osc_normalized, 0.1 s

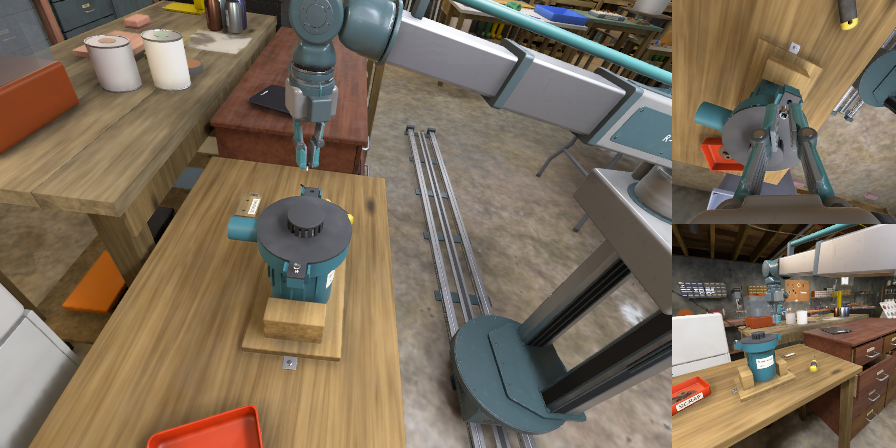R 817 56 286, 0 0 -100, -91 -43 0, 10. Base. Camera 777 561 607, -4 -73 -69, -99 -5 11

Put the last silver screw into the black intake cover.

[-0.008, 0.002, -0.052, 0.000, 0.000, 0.000, 0.86, 0.000, 0.000, 0.000]
